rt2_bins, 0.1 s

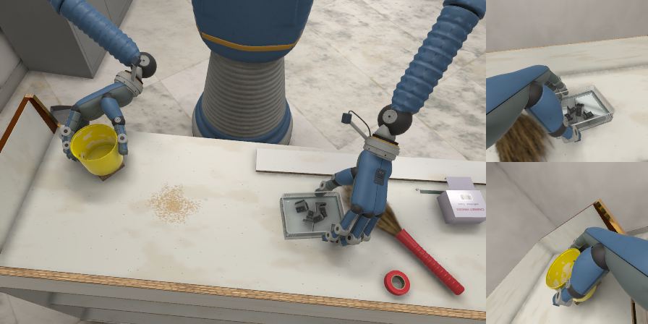R 776 -363 80, 92 24 -30, 25 -97 0, 115, tips 26 -4 198, 36 138 200, 7 137 200, -22 136 194. L 854 325 39, 16 -43 -89, -98 -19 -9, 115, tips 27 -1 199, 37 -141 200, 7 -141 200, -22 -140 193. Camera 1263 98 936, -52 -3 -86, -14 99 5

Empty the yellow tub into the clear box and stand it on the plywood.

0 128 128 128 128 128 128 88 128 128 128 128 128 128 128 128 128 128 128 128 128 128 128 128 128 128 89 128 128 128 128 128 128 128 128 128 128 128 128
